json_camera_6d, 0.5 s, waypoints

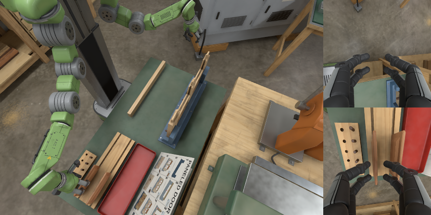R -375 348 768, 10 45 89, 88 38 -29, 29, tips 18 -22 146, 18 23 147, -18 22 147, -18 -22 147. L 215 -459 1103, 34 31 89, 82 36 -44, 34, tips 18 25 147, 18 -25 146, -18 -25 146, -18 25 146. Base. Camera 972, 1 -42 -91
{"right": {"position": [-0.375, 0.348, 0.768], "rotation": [0.467, -0.807, 0.361, 0.879, 0.379, -0.289], "gripper": 0.029, "thumb": [0.018, -0.022, 0.146], "index": [0.018, 0.023, 0.147], "middle": [-0.018, 0.022, 0.147], "ring": [-0.018, -0.022, 0.147]}, "left": {"position": [0.215, -0.459, 1.103], "rotation": [0.457, -0.880, 0.132, 0.823, 0.362, -0.438], "gripper": 0.034, "thumb": [0.018, 0.025, 0.147], "index": [0.018, -0.025, 0.146], "middle": [-0.018, -0.025, 0.146], "ring": [-0.018, 0.025, 0.146]}, "base": [0.000, 0.000, 0.000]}

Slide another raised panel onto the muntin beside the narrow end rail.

{"right": {"position": [-0.384, 0.358, 0.766], "rotation": [0.468, -0.800, 0.376, 0.878, 0.376, -0.295], "gripper": 0.029, "thumb": [0.018, -0.022, 0.146], "index": [0.018, 0.023, 0.147], "middle": [-0.018, 0.022, 0.146], "ring": [-0.018, -0.023, 0.147]}, "left": {"position": [0.215, -0.460, 1.104], "rotation": [0.457, -0.880, 0.132, 0.824, 0.362, -0.437], "gripper": 0.034, "thumb": [0.018, 0.025, 0.147], "index": [0.018, -0.025, 0.146], "middle": [-0.018, -0.026, 0.146], "ring": [-0.018, 0.024, 0.146]}, "base": [0.000, 0.000, 0.000]}
